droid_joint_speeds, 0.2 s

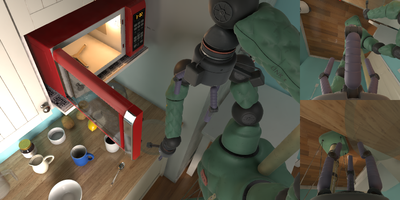R joints 22 20 69 92 -117 31 -100, 309 -258 17, 4 -18 -98, 25 -95 19, 47. L joints -51 25 -15 73 -14 112 47, 342 -30 769, 0 0 -100, 0 -100 0, 102. Torso joints 484. Camera 537 302 1190, -14 -63 -77, -99 14 6

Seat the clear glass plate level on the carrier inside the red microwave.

[-0.81, 0.43, 0.41, -0.41, 0.29, 0.98, 0.67, 0.55, 0.00, 0.01, 0.00, -0.01, 0.00, 0.00, 0.00, 0.00, 0.000]
